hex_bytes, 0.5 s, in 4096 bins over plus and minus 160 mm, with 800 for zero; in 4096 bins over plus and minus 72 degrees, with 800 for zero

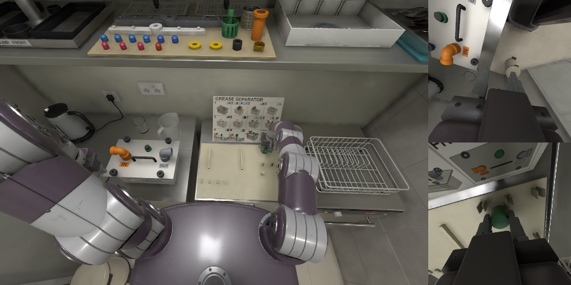R 325 896 545, 0 100 0, 99 0 -12, 39. L -393 542 215, 0 100 1, 13 1 -99, 44. Base. Camera 904, 0 83 55, 100 0 0

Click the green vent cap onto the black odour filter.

79F6F84117FE801820B118057FD800800800800886800800800
